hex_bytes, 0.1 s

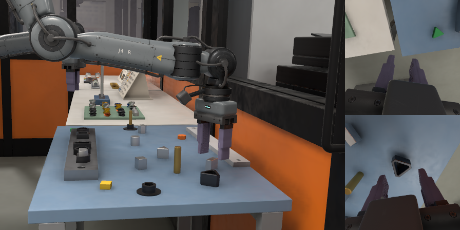R 105 250 972, 0 100 0, 63 0 -78, 58. L -372 182 1604, 0 100 0, -17 1 -98, 30. Base. Camera 333, 1 17 99, 100 -3 0

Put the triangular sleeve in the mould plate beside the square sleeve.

80D8078AB800800800620800800800800800800AE1800800800
